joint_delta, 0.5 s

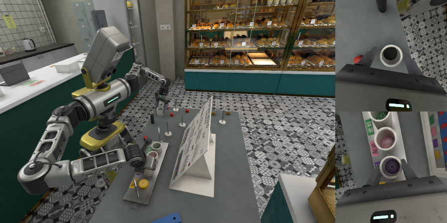R joints 82 52 -90 107 -72 69 -57, 399 -125 904, -14 46 -88, 96 28 0, 54. L joints 87 126 -102 138 -79 81 -96, 154 364 887, -9 -33 -94, -97 26 0, 77. Torso joints 384. Base. Camera 783 -521 1529, -46 72 -52, 86 51 -6

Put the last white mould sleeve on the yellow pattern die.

R493499497497495494496486 L499500497500498497499463 B500500500
